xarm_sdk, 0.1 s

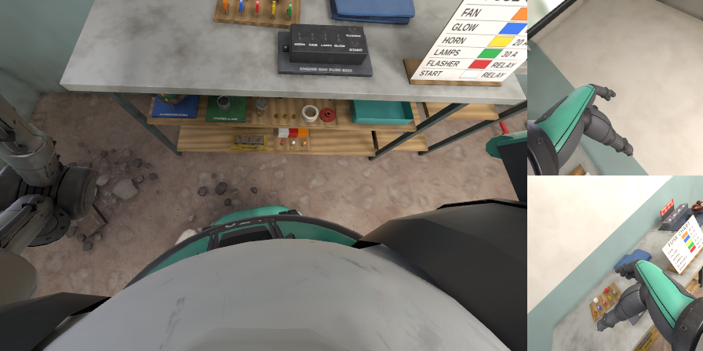R 448 -252 1196, 81 45 -38, 45 -89 -11, 96, tips 15 -12 123, 21 106 124, 4 106 125, -13 107 122, -28 104 102. L 477 75 1261, 75 -64 15, -57 -75 -34, 96, tips 15 12 123, 24 -105 124, 6 -106 125, -10 -40 66, -21 -39 60. Base. Head -12 63. Camera 130 -26 1204, 27 -8 -96, -20 -98 3
right.set_servo_cartesian([447.5, -252.3, 1195.9, -164.2, -66.8, 12.2])
right.set_gripper_position(850)
right.move_thumb(15.0, -12.1, 123.1)
right.move_index(21.1, 105.7, 124.2)
right.move_middle(3.9, 106.4, 125.3)
right.move_ring(-12.5, 106.7, 121.6)
right.move_little(-28.1, 104.4, 102.2)
left.set_servo_cartesian([477.2, 74.9, 1261.0, -66.0, -68.0, -152.8])
left.set_gripper_position(850)
left.move_thumb(15.1, 12.3, 123.0)
left.move_index(23.9, -105.4, 124.4)
left.move_middle(5.9, -106.2, 125.3)
left.move_ring(-10.1, -40.3, 66.2)
left.move_little(-21.3, -39.5, 59.7)
base.move(0.0, 0.0, 0.0)
head.move(-11.6, 63.0)

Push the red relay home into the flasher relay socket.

right.set_servo_cartesian([454.5, -243.8, 1194.7, -164.6, -66.4, 12.5])
left.set_servo_cartesian([483.8, 82.7, 1256.7, -65.5, -68.5, -153.3])
left.move_thumb(15.0, 12.0, 123.1)
left.move_index(23.1, -105.7, 124.2)
left.move_middle(6.0, -106.2, 125.3)
left.move_ring(-10.5, -40.8, 66.3)
left.move_little(-21.5, -38.8, 60.3)
base.move(2.1, -16.5, 6.9)
